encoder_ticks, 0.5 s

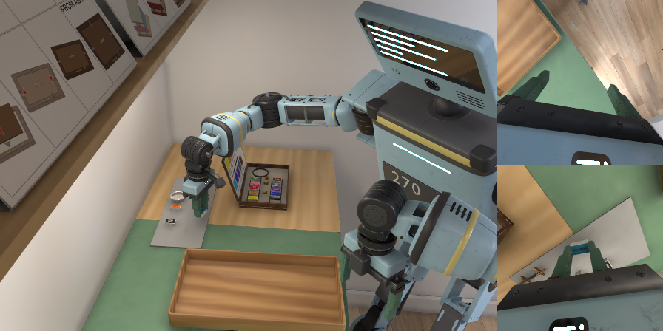R joints 80 66 -66 87 -101 88 -101, 484 -480 58, -2 -1 -100, 87 50 -2, 31. L joints 117 38 -85 103 -81 99 -114, 470 168 244, 0 0 -100, 0 100 0, 110. Torso joints 466. Base. Camera 1054 619 949, -48 -71 -51, -83 56 1
2962,2802,1294,3035,894,3049,893,31,3384,2478,1087,3218,1127,3173,752,110,466,0,0,2048

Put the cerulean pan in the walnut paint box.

2934,2968,1336,3329,960,3073,1352,0,3384,2478,1086,3218,1127,3173,752,110,466,0,0,2048
